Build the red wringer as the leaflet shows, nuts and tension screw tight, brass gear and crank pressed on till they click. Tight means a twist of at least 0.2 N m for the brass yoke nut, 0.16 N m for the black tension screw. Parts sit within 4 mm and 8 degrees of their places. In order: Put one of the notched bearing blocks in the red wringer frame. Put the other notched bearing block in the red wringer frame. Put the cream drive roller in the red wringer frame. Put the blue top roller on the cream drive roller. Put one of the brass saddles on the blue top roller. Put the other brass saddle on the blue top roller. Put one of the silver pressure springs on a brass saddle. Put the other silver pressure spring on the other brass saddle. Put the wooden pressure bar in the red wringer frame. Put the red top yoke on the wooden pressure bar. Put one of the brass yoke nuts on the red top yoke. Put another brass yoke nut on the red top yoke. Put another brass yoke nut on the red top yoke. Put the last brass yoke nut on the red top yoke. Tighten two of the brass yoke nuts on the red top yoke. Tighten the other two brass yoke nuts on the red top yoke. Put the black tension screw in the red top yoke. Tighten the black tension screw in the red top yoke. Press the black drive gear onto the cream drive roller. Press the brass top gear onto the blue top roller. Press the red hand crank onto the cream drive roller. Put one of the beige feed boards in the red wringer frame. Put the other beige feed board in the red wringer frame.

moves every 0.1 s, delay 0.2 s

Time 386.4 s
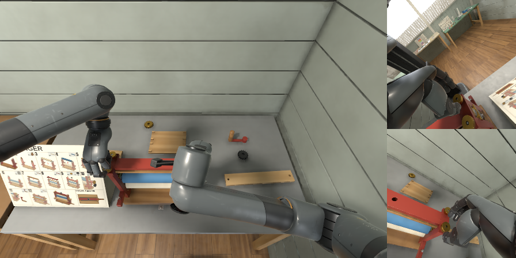C551 R502633324500600500524500597037t516520623i526573624m506574625r487540567e579611273 L427634323500600500503500600037t517480623i526427625m506426625r487460567e386570276 E500550

R501502501500465500500t500501500i500500501m500499500r500501500 L500500499500466499500t500500501i500501500m500501500r500500499
R501501500500455500500t500507499i500497500m500496499r500500498 L501501499500456499500t500496500i500501500m500502500
R501500499500451501500t500498501i500500501m500501501r500500501e544465503 L501500499500452500500t499502500i500498500m500498500r500500501
R501500498499451501500i500500499 L501500498500452500500r500500501
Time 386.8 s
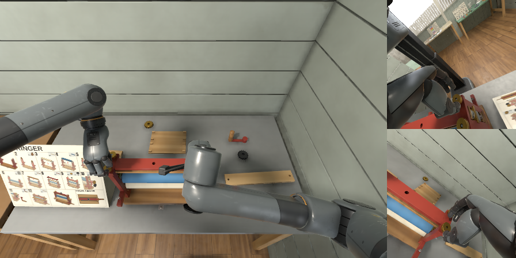C551 R502634324501600500493500600033t517523623i526572624m506572624r487540566e589606273 L427634323500600500472500596032t517478623i526430624m506429624r487460566e384568273 E500550

R501499499499451501500t500496501i500501500 L501500499500452499500e484479469
R500498500500450501500m500501500 L500501500501452499500
R500499501500450501500 L500501500501452499500
R501499501499451501500 L501500500501451499500
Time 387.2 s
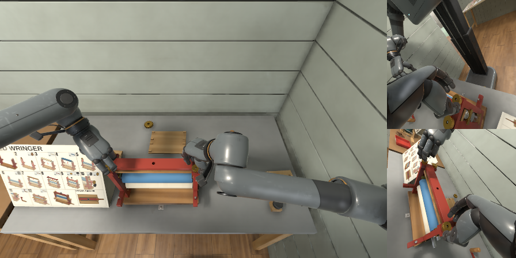C551 R502635323501600499427501568034t517522624i526572624m506572625r487540567e605590277 L428635323499600499415500553035t517479623i526428624m506427624r487460567e377562261 E500550

R501499502499451501500e491470528 L502499499501451499500
R500498501499453501500 L501500499501454499500
R499497499499462501500 L501500499501464499500
R499498500499472501500 L502500499501473499500
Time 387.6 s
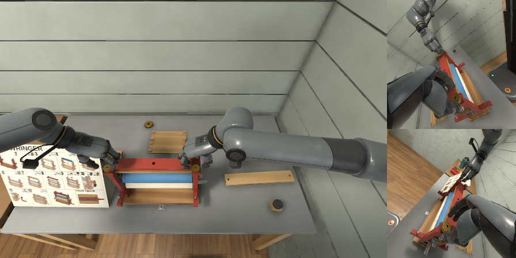C551 R503635324501600501400501500035t517521624i526573625m506573625r487540567e606573288 L428635322499600499402499481036t517480623i526428624m506427624r487460567e374548248 E500550

R500499500499477500500 L502500500501478500500
R500499500499478500500 L502500499500479500500
R500500500499478500500 L502500499500479499500
R500500500500479499500 L502500499500480499500
